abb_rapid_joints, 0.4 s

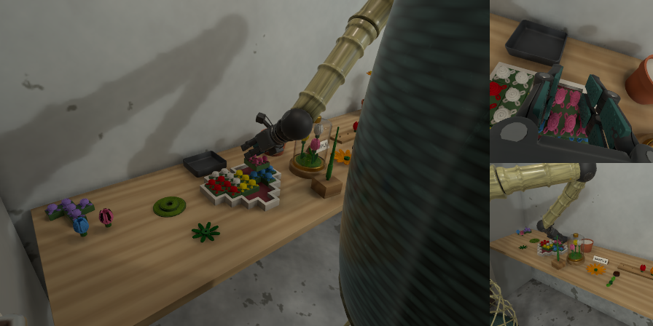R joints 107 46 28 128 7 63 129, 672 -278 112, 76 -7 -65, -11 -99 -2, 36. Torso joints 745. Base. Camera 64 361 555, 62 -61 -49, -69 -72 3
MoveAbsJ [107.4,46.3,28.3,127.8,6.5,62.8,129.2], vmax, fine, tool0;
g_MoveTo 35.7;
Set_torso [745.0];
Set_base [0.0,0.0,0.0];

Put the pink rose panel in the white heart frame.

MoveAbsJ [106.3,43.8,30.4,125.5,11.5,66.0,130.3], vmax, fine, tool0;
g_MoveTo 33.9;
Set_base [0.1,0.0,0.0];
